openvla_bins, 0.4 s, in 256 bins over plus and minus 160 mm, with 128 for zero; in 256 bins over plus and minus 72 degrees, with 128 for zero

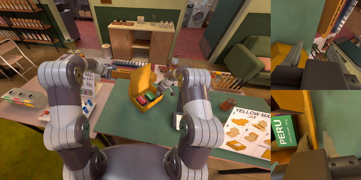R 196 27 819, -14 51 85, 78 -48 41, 36. L -152 -112 752, 40 10 91, 10 -99 6, 66. Base. Head 0 49. Camera 679, 0 -66 -75

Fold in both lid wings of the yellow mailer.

128 128 128 128 128 128 0 128 128 128 128 128 128 180 128 128 128 128 128
